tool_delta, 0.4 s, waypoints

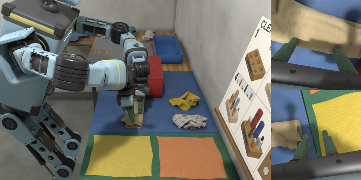R -15 667 960, 18 98 -1, 1 -1 -100, 30. L 25 735 1157, -1 100 -1, 6 1 100, 85. Base. Camera 769, 0 48 87, 100 0 0

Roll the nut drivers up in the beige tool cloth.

R500500500 L491500501500500500499 B500500500
